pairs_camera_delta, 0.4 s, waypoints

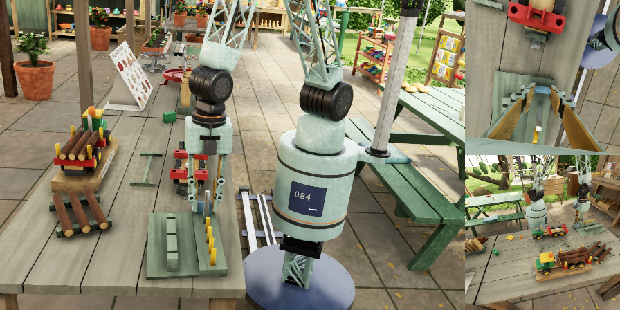R -78 131 1208, -7 92 40, 99 0 17, 43. Base. Camera 667, 7 -91 -40

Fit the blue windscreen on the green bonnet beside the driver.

position x=+0 y=-3 z=-2 rotation rx=-0.1 ry=+0.0 rz=+0.0 grip=-10 | base forward=+0 left=+0 turn_left=+0.0
